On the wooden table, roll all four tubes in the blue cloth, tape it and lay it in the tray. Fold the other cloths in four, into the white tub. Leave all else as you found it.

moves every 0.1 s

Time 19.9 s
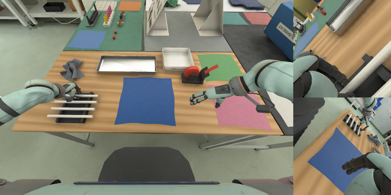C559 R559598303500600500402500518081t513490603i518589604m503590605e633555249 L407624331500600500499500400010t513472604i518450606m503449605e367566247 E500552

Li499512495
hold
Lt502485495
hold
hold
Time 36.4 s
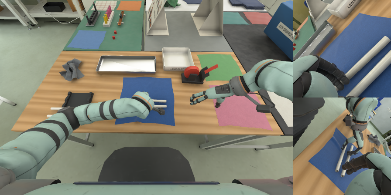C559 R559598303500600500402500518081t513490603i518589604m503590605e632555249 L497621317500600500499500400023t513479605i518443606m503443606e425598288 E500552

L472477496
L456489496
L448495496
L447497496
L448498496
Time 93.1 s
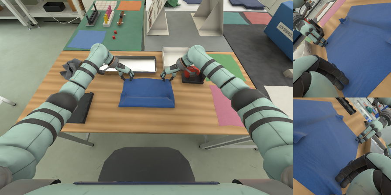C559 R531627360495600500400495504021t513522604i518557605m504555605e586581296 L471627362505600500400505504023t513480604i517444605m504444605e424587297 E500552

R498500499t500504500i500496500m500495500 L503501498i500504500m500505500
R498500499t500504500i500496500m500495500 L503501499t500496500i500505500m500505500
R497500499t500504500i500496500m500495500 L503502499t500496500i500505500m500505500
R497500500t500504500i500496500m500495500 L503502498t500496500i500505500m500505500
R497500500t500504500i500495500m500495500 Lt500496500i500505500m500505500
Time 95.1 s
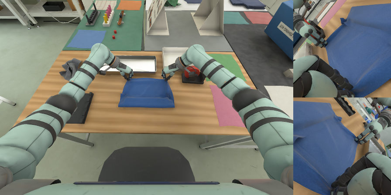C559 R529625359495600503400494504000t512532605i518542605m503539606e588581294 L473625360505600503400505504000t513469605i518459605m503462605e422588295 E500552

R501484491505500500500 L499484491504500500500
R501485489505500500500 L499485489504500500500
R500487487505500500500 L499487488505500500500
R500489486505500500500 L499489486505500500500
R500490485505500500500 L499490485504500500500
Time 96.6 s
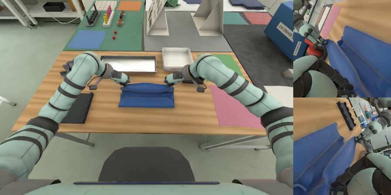C559 R528611337495595529400494502000t513533605i518542605m503538606e608583279 L472612339505596529400504504000t513469605i519459605m504464604e405598278 E500552

R499498482504500500500 L499498482504501500500
R500498483504500500500 L499498482504500500500
R500499483504500500500 L499498482504500500500
R499499482505499500500 L499499482504500500500
R499500482505500500500 L500501483505500500500
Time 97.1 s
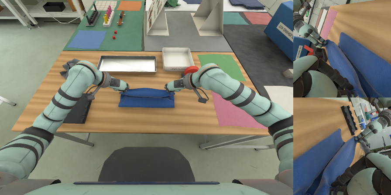C559 R528611328495593538400494502000t513533605i518542605m503538605e612585272 L472611329505593537400503505000t513469605i519459605m504464604e401601270 E500552

R500501482504500500500 L500501483505500500500e499510483
R500502483504500500500 L500501483504500500500e500510483
R499502483504500500500 L500502482503500500500
R499503483504500500500 L499503483503501500500
R499504483503500500500 L499504484504501500500
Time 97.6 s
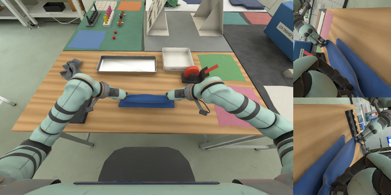C559 R528613319495589545400494501000t513533605i518542605m503538605e614588265 L472613321505590544400503506000t513469605i519459605m504464604e400606260 E500552

R499505483503499500500 L499505483504500500500
R500505484504499500500 L499505483504500500500
R500506484504500500500 L500506484504500500500
R499506484504500500500e498513481 L500506484504500500500e504509477
R499506484504500500500e498512480 L500506484504500500500
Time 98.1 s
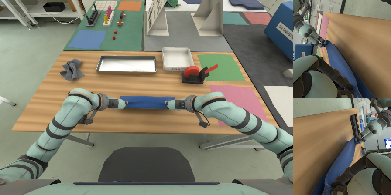C559 R527616311494586551400493500000t513533605i518542605m503538605e615593255 L471616312505586551400503506000t513469605i519459605m504464604e400610248 E500552

R500507484504500499500 L500506485503500500500
R500507485503500500500 L499507486503500500500
R499506487502500500500 L499507487
R499505490502500500500 L500505489502500500500
R500504492502500500500 L500503492502500500500
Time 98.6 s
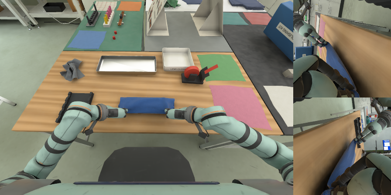C558 R527620304495583556400494500000t513533605i518542605m503538605e615597246 L471620306505583556400503506000t513469605i519459605m504464604e401613236 E500552

R500502494 L499502494
R500501496501500500500 L500501496501500500500
L500500498
hold
hold
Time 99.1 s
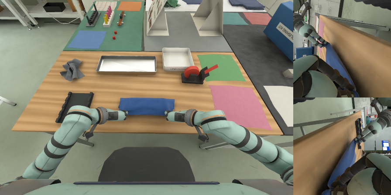C558 R527622303494582557400493500000t513533605i518542605m503538605e614598243 L471622304505582557400502506000t513469605i519459605m504464604e401613233 E500552

R500499498499500499500 L500499499499500500500
R500499498498500499500 L500499498497500500500
R500499497495500500500 L499499497495500500500
R500499496493500500500 L499499496493500500500
R500499496491500500500 L499499496491500500500e497498512
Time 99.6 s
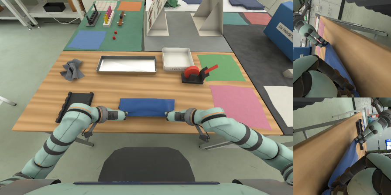C558 R527622301495587550400494501000t513533605i518542605m503538605e615597246 L471622303505587549400503506000t513469605i519459605m504464604e400612236 E500552

R499499495490500500500 L500499495490500500500
R499499495489500500500 L500499495490500500500
R500499495489500500500 L500499495490500500500
R500499496491500500500 L500500495490500500500
R500499496491500500500 L499499495491500500500
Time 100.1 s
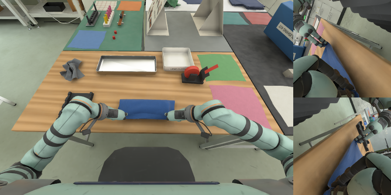C559 R527622298495594532400494502000t513533605i518542605m503538605e616593253 L471622300505595532400504505000t513469605i519459605m504464604e397609244 E500552

R500499496492500500500 L499499496493500500500
R500499497495500500500 L500499497494500500500
R500499497497500500500 L500499498496500500500
R500499498497500500500 L500499498498500500500
hold
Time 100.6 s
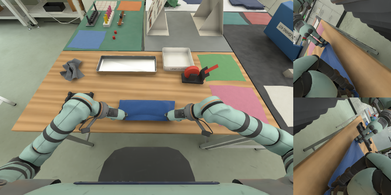C559 R527622297495597524400494502000t513533605i518542605m503538605e617591256 L471623299505597524400504504000t513469605i519459605m504464604e395607247 E500552

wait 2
R500499499
hold
R500500499 L499500500
R500501500 L499501500e503503499
R499503501 L500503501e504504498
R500504501 L500504501e503502498
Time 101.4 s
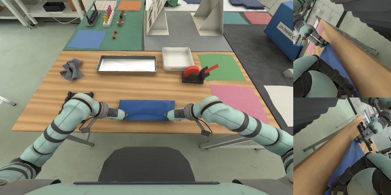C559 R527623297495597524400494502000t513533605i518542605m503538605e616591256 L471624299505597524400504504000t513469605i519459605m504464604e396608246 E500552

R500503500 L500503501e502501499
R500502500 L500501500e502501500
R500501500 L500500500e502501500
L500500500
hold
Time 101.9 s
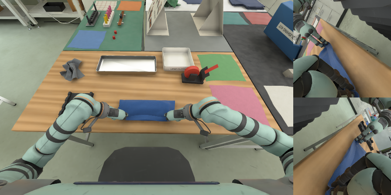C559 R527625298495597524400494502000t513533605i518542605m503538605e616592255 L471625300505597524400504505000t513469605i519459605m504464604e397609246 E500552

hold
hold
R501499499t503526488i498484492m502494495 L498499499t502475488i497516492m500504496
R502499499t502511495i500499499m500504499 L497499499t501489495i499502498m499494500
R503498499t500494499i500510500m500515500 L497498499t500504499i500489500m499485501
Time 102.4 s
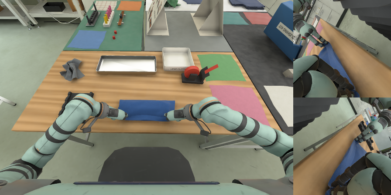C559 R527625298495597524400494502000t513533605i518543606m502539605e616592255 L470625300505597524400504505000t513468604i519458605m505462604e397609245 E500552

R503498499t500488500i500515500m500516501 L497498499t499511500i500485500m499484501
R502499499t500484501i499515499m501515500 L498499499t499514501i499484500m499486500
R502499499t500490501i500509500m502509500 L498499499t499510501i499490500m500489500
R502499499t500496500i500503500m501505500 L497499499t500504500i499497500m500494500
R502498499
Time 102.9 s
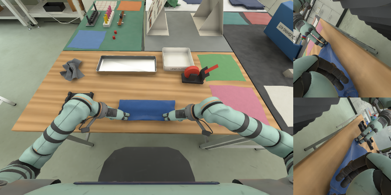C559 R529625298495597524400494502025t513521605i518558605m504557605e617591254 L469625300505597524400504504025t512479604i518441605m504443605e396608245 E500552

Ri500499500 L499499499i500501500
hold
R500499500
hold
L500498499
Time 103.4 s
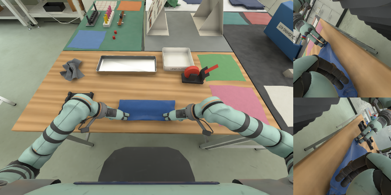C559 R529625298495597524400494502025t513521604i518558605m503558605e618591254 L469625300505597524400504504024t513479604i517442605m504442605e396608245 E500552

R500496500 L499495500499500500500
R501491501498500500500e500498505 L499491501497500500500
R501485503495500500500e501492513 L499485504495500500500
R500480506494501501500e502487517 L499481507494500500500
R499482509494504503500 L500483508494496497500
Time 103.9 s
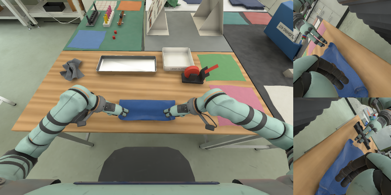C559 R529619300494598517400493504025t513521604i518558605m503558605e618587258 L468619302505599516400505503024t513479604i518442605m504442605e393604253 E500552

R498488509496508505500 L502487508496492494500
R497492507498511507500 L503492508498489493500
R497495506500513508500 L503495507500487492500
R497497506501514509500 L503497507500486491500e513515482
R496498507501514509500 L504498507500486491500
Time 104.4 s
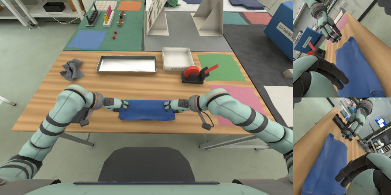C559 R528616305483597517406479527025t513521604i518558605m503558605e618590255 L471616307517597515404520480024t513479604i518442605m504442605e396607249 E500552

R496498508501514508500 L504498507500486491500
R496499508501514508500 L504498508500486492500
R496498508501514509500 L504499508501486492500
R496498507500514509500 L504499507501486491500
R496498506501513507500 L503498506500487492500
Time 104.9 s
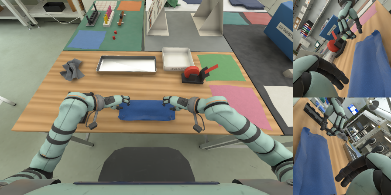C559 R525616310473594523421465550025t513521604i518558605m503558605e612599246 L473616312528594521417535456024t513479604i518442605m504442605e404614240 E500552

R496498506501511507500e482521484 L503498506500489493500e520511487
R496499505501509506500e483517487 L503498505500491494500
R497499504500508504500 L502499504500492496500
R498498502500505503500 L502499502501495497500
R499499501501503502500 L501499501501497498500
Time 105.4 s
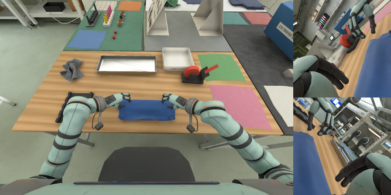C559 R523615313469591528432458560025t513521604i518558605m503558605e605607240 L475615314533591525428542445024t513479604i518442605m504442605e412618235 E500552

hold
hold
hold
Lt504498501i500497500m500499501
Lt523488498i501481500m500488503
Lt539472488i503458493m499467503
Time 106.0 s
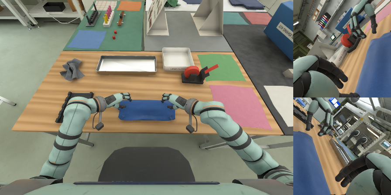C559 R523615313469591529433458561025t513521604i518558605m503558605e604608240 L475615315533591526428542444028t526474604i518432606m504436607e413618234 E500552

Lt540457474i504450483m500442489
Lt520449464i504460480m500444480
Lt496456467i502476482m501462479
Lt489474480
Lt493490492i501494494m500493493
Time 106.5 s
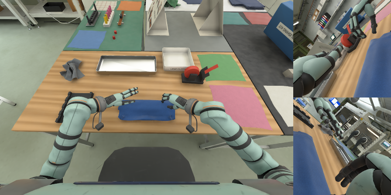C559 R523615313469591528433458561025t513521604i518558605m503558605e604608240 L475615315533591526428542444026t551416564i522382584m504373588e413618234 E500552

Lt495496498m500497497
Rt504502500i500504500
Rt524513498i501519500m500510502 Lt496498500
Rt540529487i503540493m500536501 Lt498499499m500500499
Rt539544473i504552482m500552494 Lm500499499
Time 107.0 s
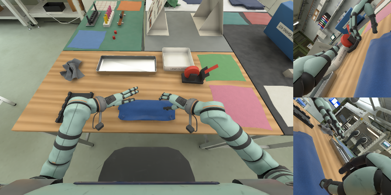C559 R523615313469591528433458561033t543537600i520585604m503579609e604608240 L475615315533591526428542444025t547413563i523380581m504371586e413618234 E500552

Rt518551463i503541480m500557479 Lm500500499
Rt496543467i502521486 Lm500501500
Rt489527478i501508493 Lm500501501
Ri501506494m501508493
Rt495504499i500505495
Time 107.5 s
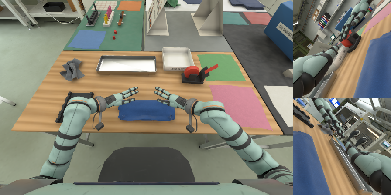C559 R523615313469591528433458561024t549587561i523618584m503628586e604608240 L475615315533591526428542444025t547413562i523380581m504371585e413618234 E500552

Rt497501501i500503496 Le491496503
Le475489508
Le465483512
Le465480514
Le467478515
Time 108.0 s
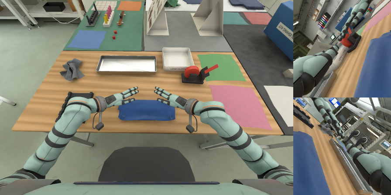C559 R523615313469591528433458561025t546587563i522620581m504629586e604608240 L475615314533591526428542444025t547413562i523380581m504371586e400612239 E500552

Le476482512
hold
hold
R500500497 L501500497
R499502496 L501502496
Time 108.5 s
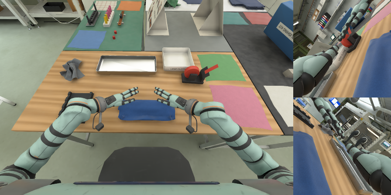C559 R523616312469591529433458561025t546587563i522620581m504629586e604608239 L475616314533591526428542445025t547413562i523380582m504371586e394607241 E500552

R498505493 L502506494
R498509490 L502509491
R497511488 L502511489
R497513487 L503512488499500501500
R497513487499500499500 L504513488
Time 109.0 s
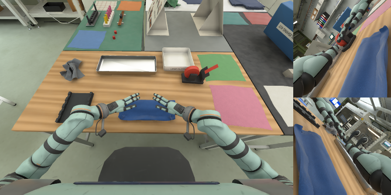C559 R522622307469591528433458561025t546587563i522620581m504629586e603610232 L476622309533591525428541444025t547413562i523380581m504371586e396609236 E500552

R497514487 L504514489
R497516489 L502515491
R498516492 L501517492
R499516495 L501517495
R500515498 L500515498
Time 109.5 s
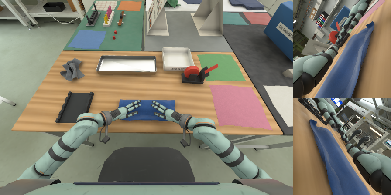C558 R521632303469591528433459561025t546587563i522620581m504629586e601611226 L477632306533591525428541444025t547413562i523380581m504371586e397610229 E500552

R500512499 L500512499
R500509499 L500508499
R500505498 L500505498
R500502498 L500503498
R500500499
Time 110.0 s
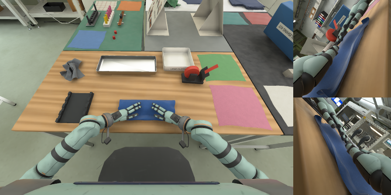C559 R521636303469591528433459561025t546587563i522620581m504629586e601611224 L477636305532591525428541444025t547413562i523380582m504371586e398611228 E500552

hold
hold
R500501499 L500500499
R500502499 L500502499
R500502499 L500502499
R500502499 L500501499
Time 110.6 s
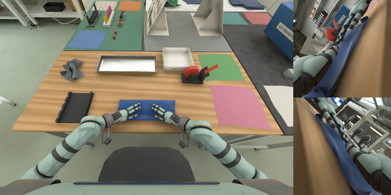C559 R521637303469591528433459561025t546587563i522620581m504629586e600611224 L477637305533591525428541444025t547413562i523380581m504371586e398611228 E500552

hold
hold
hold
R500498500 L500499501
R500498502 L500499502
R501499504 L500498504
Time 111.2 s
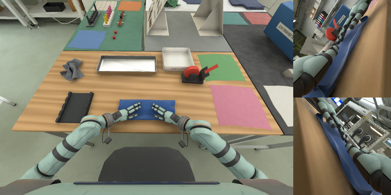C558 R521638303469591528433459561025t546587563i522620581m504629586e600611225 L477638306533591525428541444025t547413562i523380581m504371586e398611228 E500552

R501499506 L500498506
R500498508 L500499507
R500498509 L500499508
R500498509 L500498509
R501498508 L501498509
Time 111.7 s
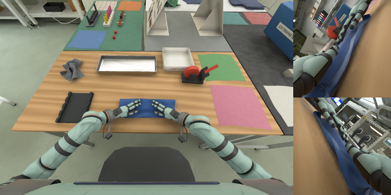C559 R521638308469591528433459561025t546587563i522620581m504629585e601611229 L477638311533591525428541444025t547413562i523380581m504371585e398611233 E500552

R501499508 L501499508
R500499509e497502507 L500498508
R500499509 L500499509
R500498509 L500499509
R500498508 L500498509
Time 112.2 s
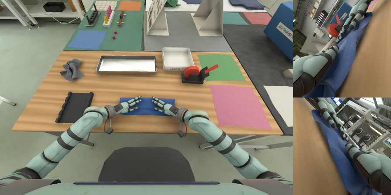C559 R521638314469591528433459561025t546587563i522620581m504629585e600611234 L478638316533591525428541444025t547413562i523379581m504371586e398611238 E500552

R501499508 L500499509
R501499509 L500499509
R500498509 L501499509
R500498508 L501498509e505502506
R500499508 L500498508e505502506
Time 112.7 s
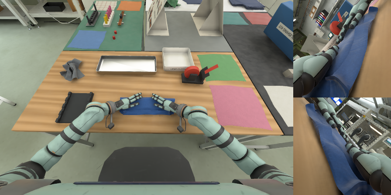C559 R521638319469591527433459561025t546587563i522620581m504629585e600611239 L478638322533591525428541444025t547413562i523380581m504371586e399611242 E500552

R501499509 L500499508e502500507
R500498509 L500498508e501499509
R500498508 L500498508e501499508
R500498507 L500499507e501500507
R501499506 L500499506e501500506
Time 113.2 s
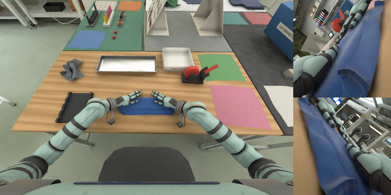C559 R522638324469591528432459561025t546587563i522620581m504629585e600610243 L478638326533591525428541444025t547413562i523380581m504371586e400611246 E500552

R501499504 L500499504e501499505
R500498502 L500498502e501499503
R499498501 L500498501e500500502
Le500500502
hold
hold
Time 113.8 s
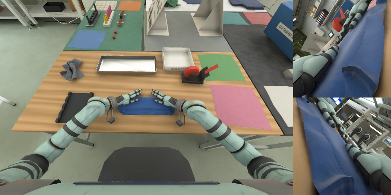C559 R522638325469591528433459561025t546587563i522620581m504629585e600610245 L478638327533591525428541444025t547413562i523380581m504371586e400610248 E500552

R500499498
R500499497 L500499498
R500500496 L500500495
R500500494 L500500493
R500499492 L500499493
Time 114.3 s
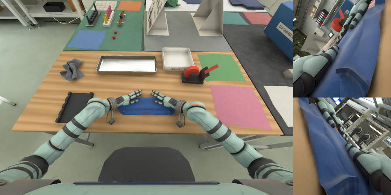C559 R522638323469591528433459561025t546587563i522620581m504629585e600610243 L478638326533591525428541444025t547413562i523380581m504371586e400611247 E500552

R500498492 L500498492
R500499492 L500498491
R500499491 L500499491
R500498491 L500499492
R500498492 L500499492
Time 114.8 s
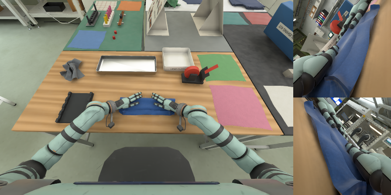C559 R522638319469591528433459561025t546587563i522620581m504629585e600611240 L478638322533591525428541444025t547413562i523380581m504371586e400611243 E500552

R499499493 L499499492
R499499493 L499499492
R500499493 L500498494
R500499495 L500498495
R500499497
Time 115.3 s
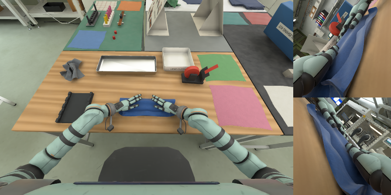C559 R521638316469591528433459561025t546587563i522620581m504629585e600611237 L478638319532591525428541444025t547413562i523380581m504371586e399611240 E500552

R500498498 L500499498
R500498498
hold
R500499499
hold
L500499499
R500499499 L500499498
